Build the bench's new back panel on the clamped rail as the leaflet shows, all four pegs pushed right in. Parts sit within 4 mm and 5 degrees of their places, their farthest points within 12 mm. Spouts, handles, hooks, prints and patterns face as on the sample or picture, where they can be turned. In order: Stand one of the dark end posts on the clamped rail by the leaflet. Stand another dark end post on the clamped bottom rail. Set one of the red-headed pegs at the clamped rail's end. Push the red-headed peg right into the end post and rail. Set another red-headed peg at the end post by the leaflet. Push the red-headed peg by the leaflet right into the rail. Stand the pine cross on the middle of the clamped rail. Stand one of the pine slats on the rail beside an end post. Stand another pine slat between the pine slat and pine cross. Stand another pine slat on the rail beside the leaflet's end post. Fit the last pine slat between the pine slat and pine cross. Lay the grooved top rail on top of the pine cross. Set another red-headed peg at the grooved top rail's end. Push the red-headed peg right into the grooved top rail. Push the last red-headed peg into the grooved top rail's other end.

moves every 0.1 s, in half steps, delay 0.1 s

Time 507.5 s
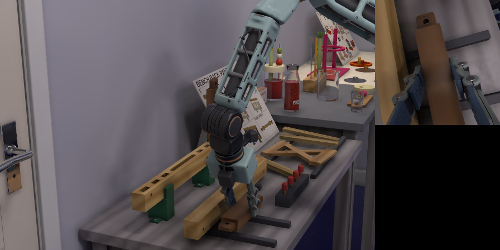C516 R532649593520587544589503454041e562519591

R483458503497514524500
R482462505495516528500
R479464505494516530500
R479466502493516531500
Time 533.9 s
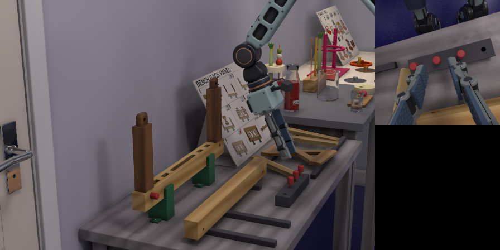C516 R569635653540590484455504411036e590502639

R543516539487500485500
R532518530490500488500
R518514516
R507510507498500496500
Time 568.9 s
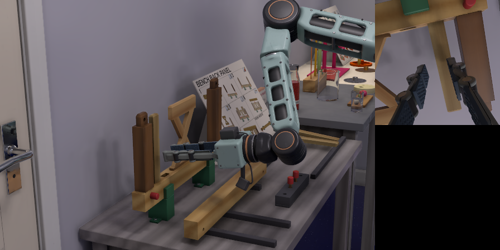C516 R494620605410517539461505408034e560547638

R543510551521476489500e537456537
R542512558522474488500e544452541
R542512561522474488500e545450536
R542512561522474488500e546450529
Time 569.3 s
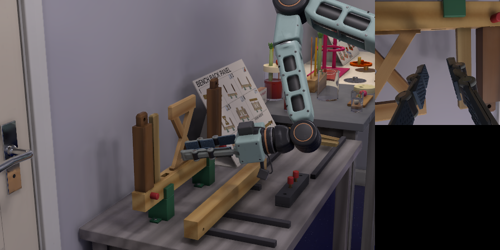C516 R504622616405520525479523405034e568537646

R541512562522474488500e549452526
R541514562524474486500e551454525
R542512561524474486500
R542512561522474488500
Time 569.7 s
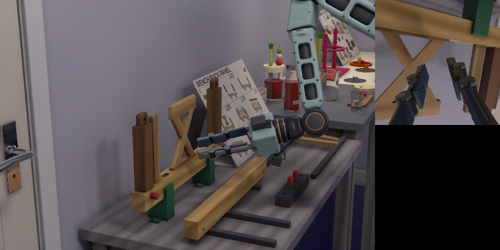C516 R513625629404525510501540408034e578526652

R542512561522474488500
R542512563524474489500
R543512562524474489500
R543512562524474486500
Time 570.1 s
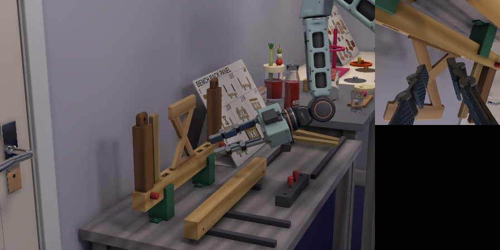C516 R524628645406534495525556421034e590517657

R543510559524474486500
R545510561522474488500
R546512562522474488504
R546510562525474488500
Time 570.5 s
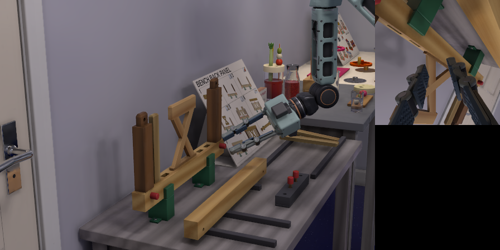C516 R533630657411544485543564436034e596513657

R546508562525474488503
R548510563524474486500
R548510563522474488500
R549508565522474488500
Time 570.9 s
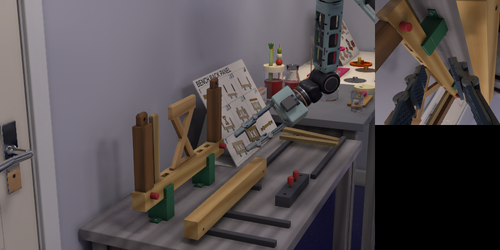C516 R543632670420555477560569458039e600511658

R551508563524474486504
R549508562524474486500
R548508563524474489500
R548510563524476489500
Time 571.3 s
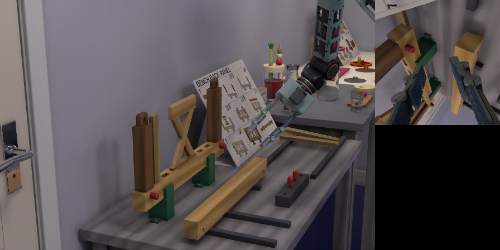C516 R554633684431567472572568484043e601511659

R549510562525476488504
R546508562524474486500
R546508562522474488500
R546508562524474489500
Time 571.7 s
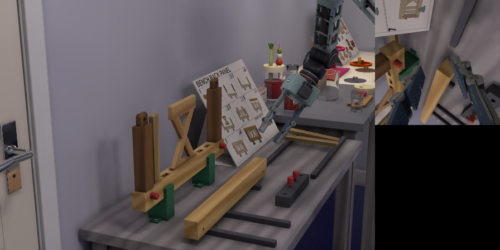C516 R565635698443578473578561510047e602513661

R546508562525474488500
R545508563525474488500
R548510563524476486500
R546510562524476486500
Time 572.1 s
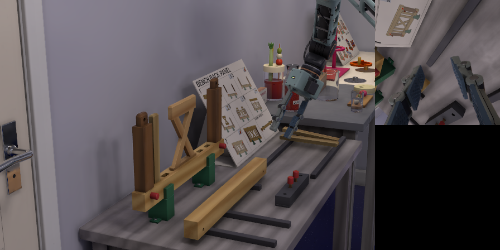C516 R575637712456587478579550536047e602516664

R546508562525474488500
R545508561524474489500
R546508562524476489500
R546508565525474488500
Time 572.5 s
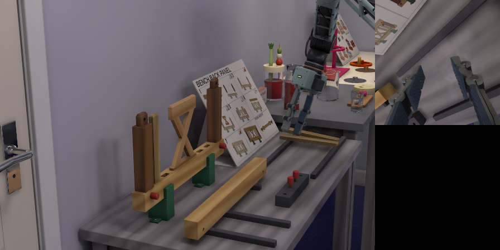C516 R585639726467594486573534559047e602520666

R545508563525474488500
R545510561525476488500
R543510559524476489500
R540514554521478489500
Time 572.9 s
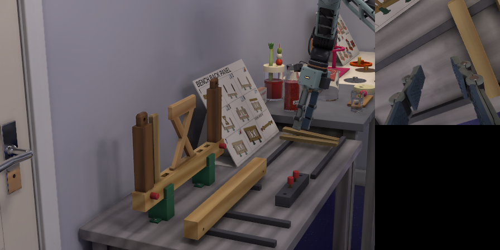C516 R595641739478597498562515577047e603523669

R534522548518480489500
R524526536515486492500
R518526525511490494500
R512518517507494498500
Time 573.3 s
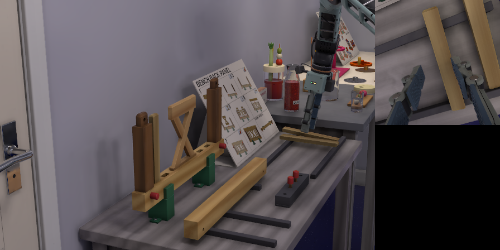C516 R602645749484598508552502585047e604527672

R506510508504496498500
R503506503
R500504500
hold
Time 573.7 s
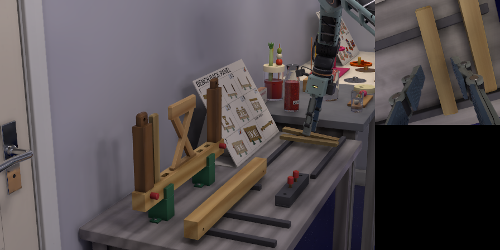C516 R603648750485598510550499587047e604528673

hold
hold
R499506501
R499516501
R499524501
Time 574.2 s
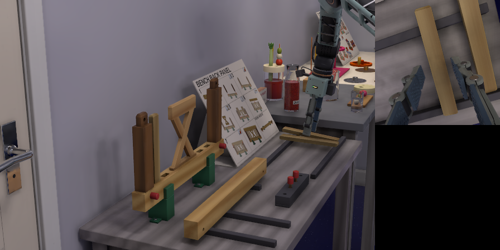C516 R603648751485598510550499587047e604529673

R497528500
R499524499
R500518500500500500460
R500508500501500501460
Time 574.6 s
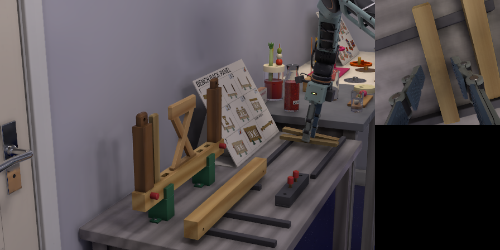C516 R603654751485598510550499587047e604532674

R500504500501500501460
R500502500500500500463
hold
hold
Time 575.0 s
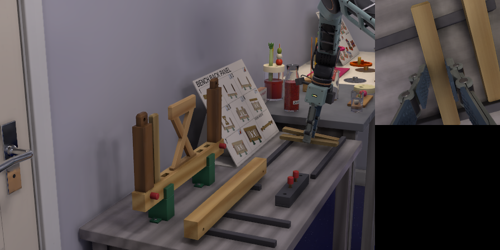C516 R603655751485598510550499587027e604533675

hold
hold
R500494500
R500486497
R497474494496502502500
